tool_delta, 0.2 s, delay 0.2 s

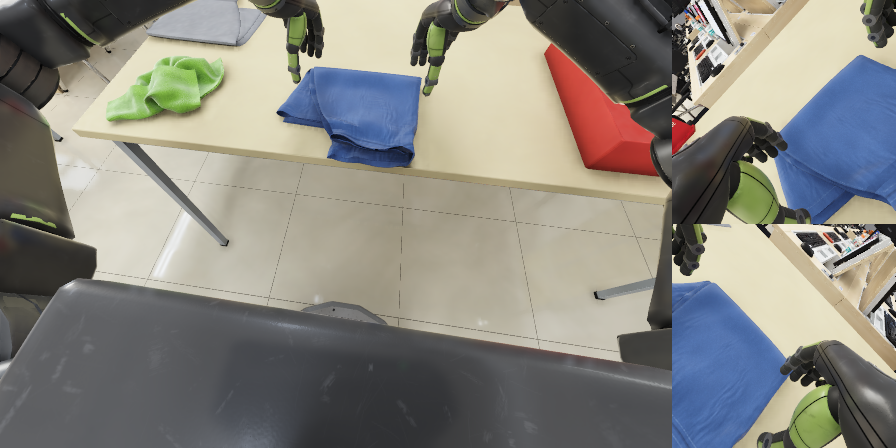R 160 299 464, -1 100 0, -7 0 100, 69, tips 15 5 124, 21 89 125, 4 89 125, -12 90 122, -28 91 109. L -57 302 500, 1 100 -1, -38 0 -92, 70, tips 15 -5 124, 21 -89 125, 4 -89 125, -12 -89 122, -27 -90 109. Base. Head 9 63. Camera 429, 0 89 45, 100 0 0

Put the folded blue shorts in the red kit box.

R500502501t500500500i500500500m500500500r500500500l500500500 L500498501500500500501t500500500i500500500m500500500r500500500l500498500 B560512501
